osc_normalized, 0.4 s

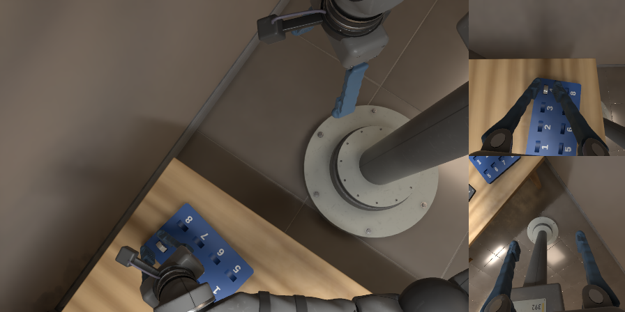R 391 -141 304, 0 0 -100, 0 -100 0, 124. L 751 -13 57, 18 -47 -86, -93 -37 0, 26. Camera 604 33 890, -7 -17 -98, -92 40 0

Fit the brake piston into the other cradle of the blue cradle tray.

[0.000, 0.000, 0.000, 0.000, 0.000, 0.000, -1.00, -0.001, -0.001, -0.107, 0.011, -0.001, 0.012, 0.68]
